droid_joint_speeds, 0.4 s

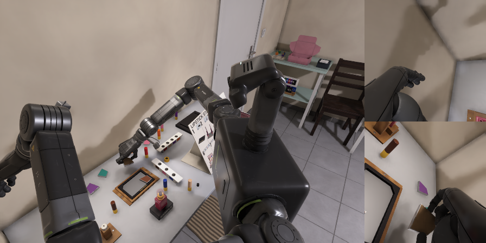R joints 82 78 -111 108 57 -17 8, 455 -351 934, 27 -9 -96, 76 63 16, 25, tips 17 20 106, 16 74 107, 6 45 62, -10 43 56, -22 42 51. L joints 105 20 -72 79 68 -96 54, 559 70 1297, 0 0 -100, -100 0 0, 96, tips 15 12 123, 21 -106 124, 4 -106 125, -13 -107 122, -28 -104 102. Torso joints 389. Base. Camera 210 424 1732, -4 -81 -58, -100 4 1

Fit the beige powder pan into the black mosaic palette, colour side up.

[0.11, -0.16, -0.05, -0.21, 1.78, -0.27, -2.25, 0.90, 0.000, 0.000, 0.000, 0.000, 0.000, 0.000, 0.000, 0.000, 0.000, 0.000, 0.000, 0.000, 0.000, 0.000, 0.000, 0.00, 0.00, 0.00, 0.00, 0.00, 0.00, 0.00, 0.00, 0.000, 0.000, 0.000, 0.000, 0.000, 0.000, 0.000, 0.000, 0.000, 0.000, 0.000, 0.000, 0.000, 0.000, 0.000, -0.002, 0.000, 0.000, 0.000]
